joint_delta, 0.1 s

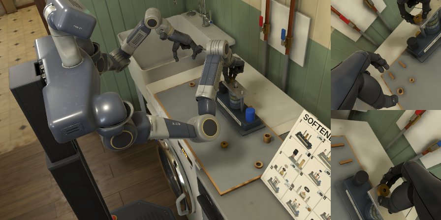R joints -2 67 -42 66 36 -82 12, 614 50 1024, 0 0 -100, 85 52 0, 22, tips 14 30 125, 24 67 126, 6 66 125, -10 40 63, -21 39 57. L joints 53 63 -48 105 56 -98 13, 504 253 1065, 0 0 -100, -97 26 0, 60, tips 15 -9 124, 24 -84 125, 7 -85 126, -10 -40 66, -21 -40 59. Torso joints 588. Base. Camera 44 -940 1839, 20 74 -64, 92 -37 -15

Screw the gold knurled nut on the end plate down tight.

R441510481495334412800485t502511497i499493498m500493497r500500498l501501497 L500500500500500500500501t500500500i500500500m500501500r500500500l499500500 B500500500
